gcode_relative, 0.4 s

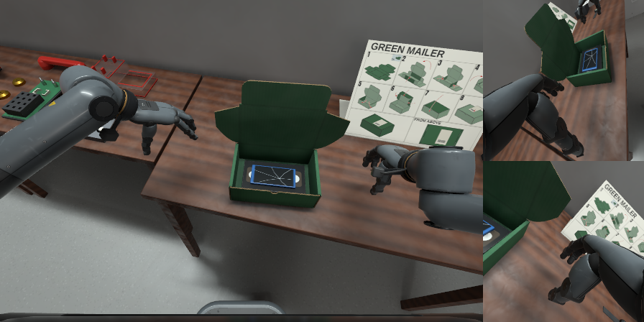R 449 -339 115, 0 0 -100, 99 -17 0, 65, tips 17 6 124, 27 88 125, 6 88 125, -16 88 121. L 521 184 167, 1 0 -100, -49 87 -1, 96, tips 17 15 121, 29 -109 122, 6 -109 124, -18 -109 120. Base. Head 0 54. Camera 123 0 637, 58 0 -81, 0 -100 0

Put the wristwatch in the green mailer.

T1 G91 G1 X-8.4 Y-92.1 Z-7.2 A0.1 B0.0 C-2.2 S65.6
